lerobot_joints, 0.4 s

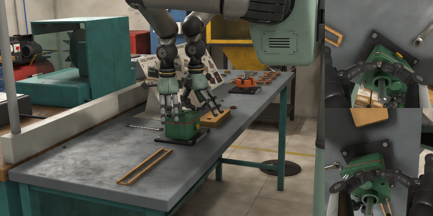R joints 93 26 -111 121 -72 -8 11, 395 -99 93, 0 -1 -100, -99 14 0, 7, tips 0 -14 129, 23 92 137, 0 10 129, -23 92 137. L joints 99 7 -117 99 -63 4 -60, 466 0 93, 1 0 -100, 48 -88 1, 7, tips 0 14 129, 23 -95 136, 0 -11 130, -23 -95 136. Torso joints 827. Base. Camera -183 1358 511, 43 -87 -25, -90 -43 -4
{"right_j1.pos": 93.2, "right_j2.pos": 25.9, "right_j3.pos": -111.5, "right_j4.pos": 120.8, "right_j5.pos": -71.6, "right_j6.pos": -7.9, "right_j7.pos": 11.3, "right_grip.pos": 6, "right_thumb_x.pos": 0.0, "right_thumb_y.pos": -14.4, "right_thumb_z.pos": 128.8, "right_index_x.pos": 23.0, "right_index_y.pos": 92.4, "right_index_z.pos": 137.3, "right_middle_x.pos": 0.0, "right_middle_y.pos": 10.5, "right_middle_z.pos": 129.5, "right_ring_x.pos": -23.0, "right_ring_y.pos": 91.9, "right_ring_z.pos": 137.3, "left_j1.pos": 98.8, "left_j2.pos": 7.1, "left_j3.pos": -117.4, "left_j4.pos": 99.3, "left_j5.pos": -62.7, "left_j6.pos": 3.7, "left_j7.pos": -60.5, "left_grip.pos": 5, "left_thumb_x.pos": 0.0, "left_thumb_y.pos": 13.7, "left_thumb_z.pos": 129.1, "left_index_x.pos": 23.0, "left_index_y.pos": -94.8, "left_index_z.pos": 135.6, "left_middle_x.pos": 0.0, "left_middle_y.pos": -10.9, "left_middle_z.pos": 130.1, "left_ring_x.pos": -23.0, "left_ring_y.pos": -94.7, "left_ring_z.pos": 135.6, "t1.pos": 827.1, "forward.pos": 0.0, "left.pos": 0.0, "turn_left.pos": 0.0}

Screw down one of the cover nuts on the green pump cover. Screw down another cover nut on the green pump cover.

{"right_j1.pos": 92.6, "right_j2.pos": 25.9, "right_j3.pos": -111.4, "right_j4.pos": 120.7, "right_j5.pos": -71.7, "right_j6.pos": -8.7, "right_j7.pos": 22.6, "right_grip.pos": 0, "right_thumb_x.pos": 0.0, "right_thumb_y.pos": -6.0, "right_thumb_z.pos": 125.0, "right_index_x.pos": 23.0, "right_index_y.pos": 82.3, "right_index_z.pos": 142.9, "right_middle_x.pos": 0.0, "right_middle_y.pos": 1.0, "right_middle_z.pos": 124.5, "right_ring_x.pos": -23.0, "right_ring_y.pos": 82.2, "right_ring_z.pos": 143.1, "left_j1.pos": 99.6, "left_j2.pos": 6.3, "left_j3.pos": -119.2, "left_j4.pos": 99.3, "left_j5.pos": -61.1, "left_j6.pos": 4.4, "left_j7.pos": -71.3, "left_grip.pos": 0, "left_thumb_x.pos": 0.0, "left_thumb_y.pos": 8.3, "left_thumb_z.pos": 126.0, "left_index_x.pos": 23.0, "left_index_y.pos": -83.2, "left_index_z.pos": 142.6, "left_middle_x.pos": 0.0, "left_middle_y.pos": -3.3, "left_middle_z.pos": 126.1, "left_ring_x.pos": -23.0, "left_ring_y.pos": -83.1, "left_ring_z.pos": 142.6, "t1.pos": 829.7, "forward.pos": 0.0, "left.pos": 0.1, "turn_left.pos": 0.0}
